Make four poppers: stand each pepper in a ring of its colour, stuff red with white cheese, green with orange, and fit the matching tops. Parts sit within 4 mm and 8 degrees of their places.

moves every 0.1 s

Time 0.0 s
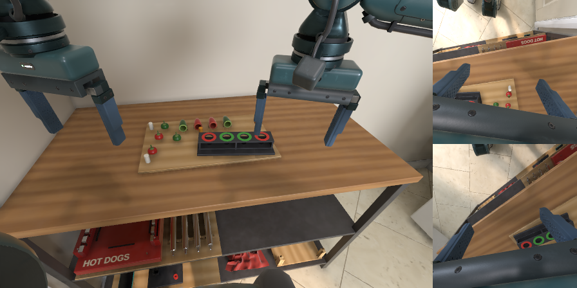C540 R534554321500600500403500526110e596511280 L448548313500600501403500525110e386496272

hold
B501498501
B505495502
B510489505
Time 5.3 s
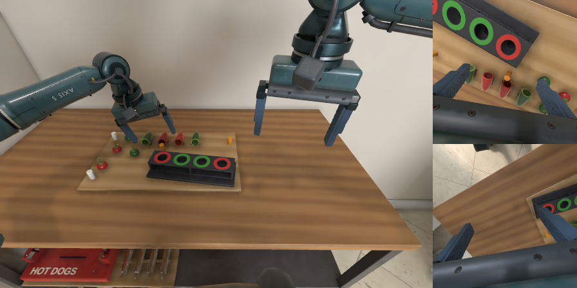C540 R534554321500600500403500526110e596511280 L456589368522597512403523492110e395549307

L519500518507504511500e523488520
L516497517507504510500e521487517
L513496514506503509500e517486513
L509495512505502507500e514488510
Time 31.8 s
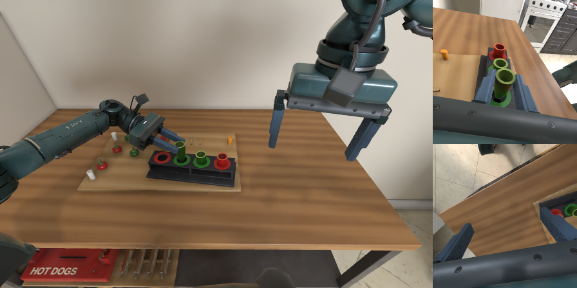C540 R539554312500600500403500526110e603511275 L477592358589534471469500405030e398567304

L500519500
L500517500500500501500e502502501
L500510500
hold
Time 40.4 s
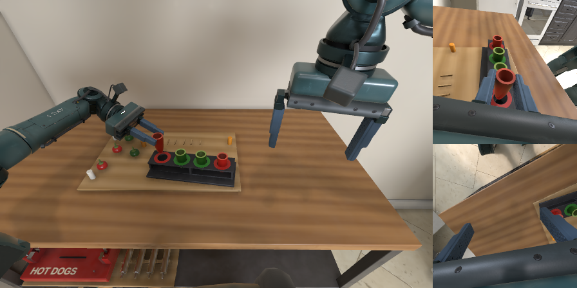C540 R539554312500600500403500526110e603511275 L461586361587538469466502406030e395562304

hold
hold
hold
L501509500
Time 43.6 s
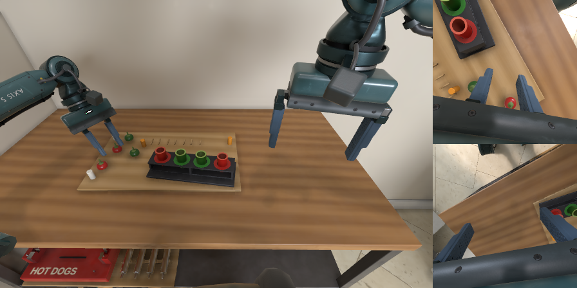C540 R539554312500600500403500526110e603511275 L429591355533592480432509427040e383549294

L461516492511508515500
L462516492510508515500
L465517493510508514500
L474516495508507512500
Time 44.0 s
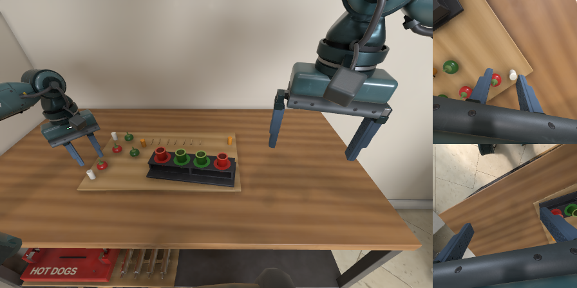C540 R539554312500600500403500526110e603511275 L412599352509599494422504437040e377546285

L483513497506505509500
L492507499
L497503499501501502500
hold
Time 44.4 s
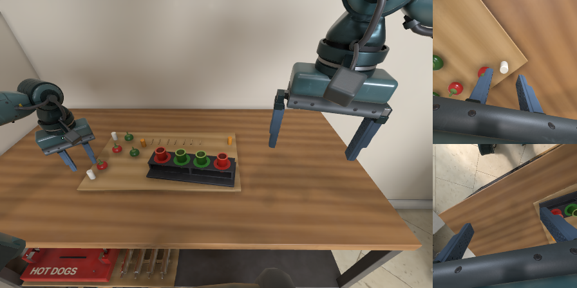C540 R539554312500600500403500526110e603511275 L407602351501600500419500441040e375545282

L501500500
hold
hold
L500509500500499500490
L501518501
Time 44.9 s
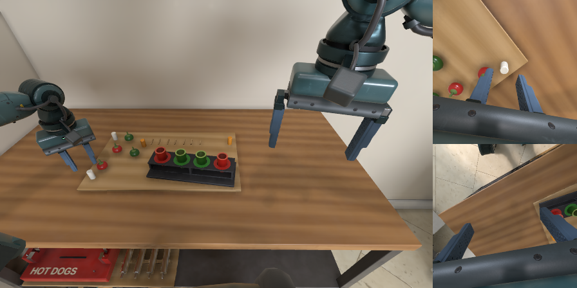C540 R539554312500600500403500526110e603511275 L407603351500600500419500441034e375545282

L501520501500500500500
L500515500
L499508499
L499503500
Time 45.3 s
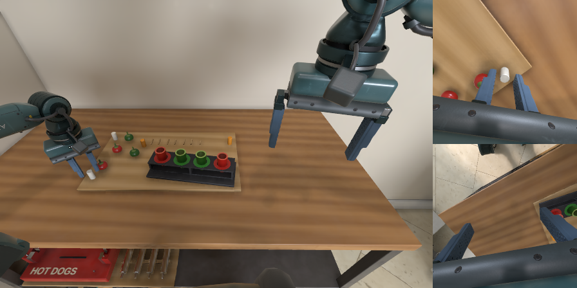C540 R539554312500600500403500526110e603511275 L408610351500600500419500441030e376546283

hold
hold
L500500500500500500484
hold
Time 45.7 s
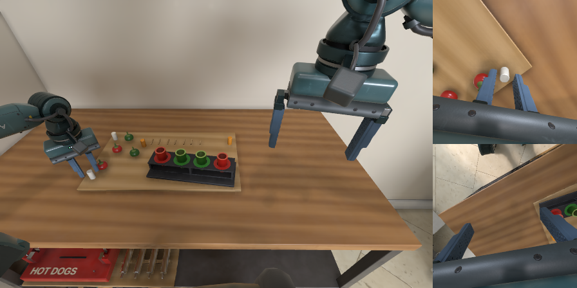C540 R539554312500600500403500526110e603511275 L407610351500600500419500441023e376546283

hold
hold
L502499500
L510491502
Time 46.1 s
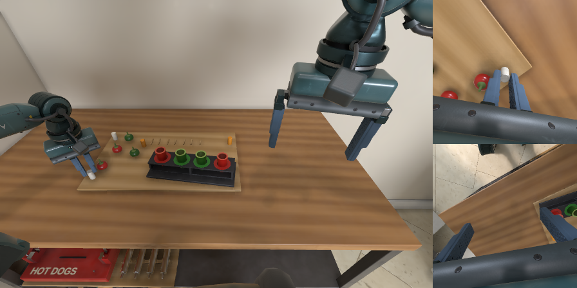C540 R539554312500600500403500526110e603511275 L408610351500600500419500441015e376546283

L520483505
L532478507
L541478508e513503523
L545479510
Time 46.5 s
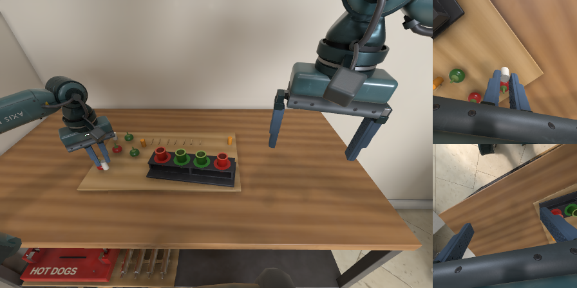C540 R539554312500600500403500526110e603511275 L422600354500600500419500441015e379548289

L546479510
L546480510
L546480510500500499500
L546481510
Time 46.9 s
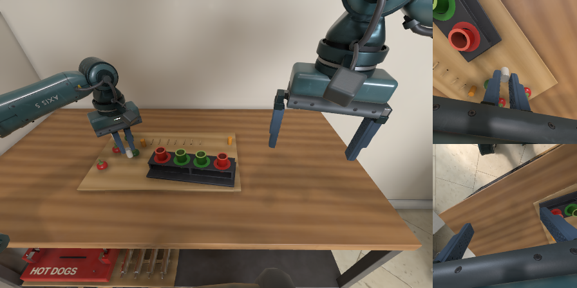C540 R539554312500600500403500526110e603511275 L440592358500600500419500441015e388550301

L546482509
L543485509
L538490508
L527499506
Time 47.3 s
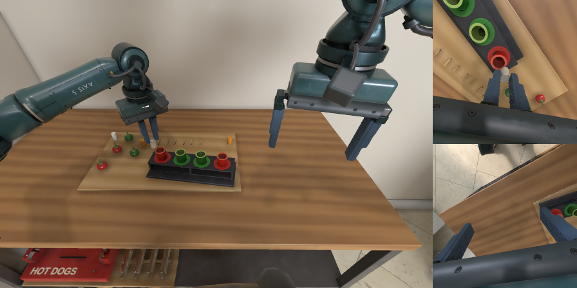C540 R539554312500600500403500526110e603511275 L457586361500600500419501441015e400550312

L516505503
L507506501
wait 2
L500500500
L500501500
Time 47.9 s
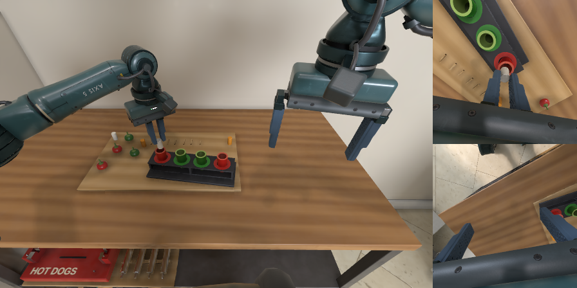C540 R539554312500600500403500526110e603511275 L460588361501600500419501441015e403551314

L499506500
L498512500
L498514500
L499514499
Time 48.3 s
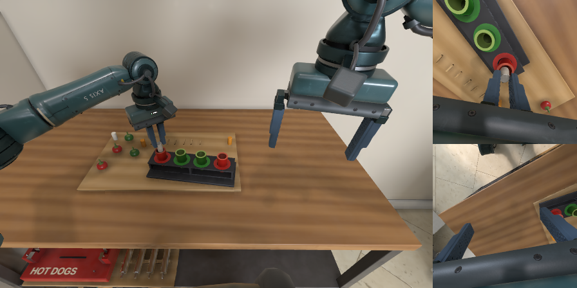C540 R539554312500600500403500526110e603511275 L460592362501600500419501441015e402552313

L499512499
L500510500
L500506500
L500503500
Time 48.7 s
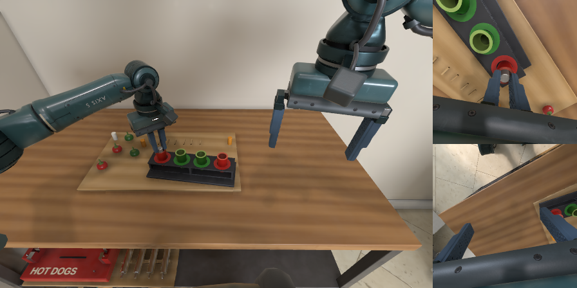C540 R539554312500600500403500526110e603511275 L460596361501600500419501441015e402554312

hold
hold
L500500500500500500515
hold
hold
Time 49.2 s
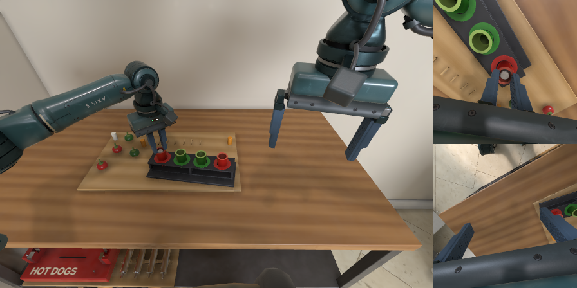C540 R539554312500600500403500526110e603511275 L460596361501600500419501441024e402554312

hold
hold
hold
L497496504
